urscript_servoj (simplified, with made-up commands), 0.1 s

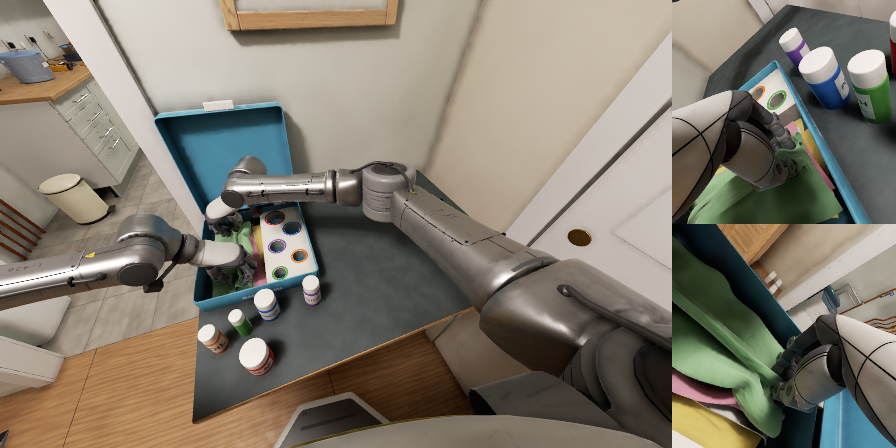R joints 79 12 -75 73 81 -46 -30, 669 212 39, 26 2 -96, -14 99 -2, 9, tips 17 39 134, 26 64 136, 7 65 135, -11 65 131. L joints 56 73 -73 133 80 -39 -13, 484 173 34, 2 -2 -100, -14 99 -3, 10, tips 17 -39 133, 25 -64 135, 7 -65 135, -11 -62 131. Torso joints 710. Base. Head -12 46. Camera 135 -14 560, 68 -14 -72, -20 -98 0
right: servoj([1.3717, 0.2087, -1.3056, 1.2685, 1.4197, -0.8099, -0.5189])
right: rq_move(232)
right: set_thumb([0.017, 0.039, 0.134])
right: set_index([0.026, 0.064, 0.136])
right: set_middle([0.007, 0.065, 0.135])
right: set_ring([-0.011, 0.065, 0.131])
left: servoj([0.9826, 1.2822, -1.2797, 2.3229, 1.4038, -0.6813, -0.2264])
left: rq_move(231)
left: set_thumb([0.017, -0.039, 0.133])
left: set_index([0.025, -0.064, 0.135])
left: set_middle([0.007, -0.065, 0.135])
left: set_ring([-0.011, -0.062, 0.131])
set_torso([0.710])
set_base([0.000, 0.000, 0.0000])
set_head([-0.2024, 0.7992])

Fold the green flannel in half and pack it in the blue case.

right: servoj([1.3741, 0.1999, -1.3046, 1.2597, 1.4192, -0.8096, -0.5189])
right: rq_move(199)
right: set_thumb([0.016, 0.031, 0.134])
right: set_index([0.025, 0.071, 0.135])
right: set_middle([0.006, 0.069, 0.135])
right: set_ring([-0.011, 0.069, 0.131])
left: servoj([0.9813, 1.2903, -1.2788, 2.3230, 1.4142, -0.6791, -0.2382])
left: rq_move(197)
left: set_thumb([0.015, -0.030, 0.135])
left: set_index([0.024, -0.072, 0.135])
left: set_middle([0.006, -0.069, 0.135])
left: set_ring([-0.011, -0.073, 0.131])
set_base([0.000, 0.000, 0.0004])
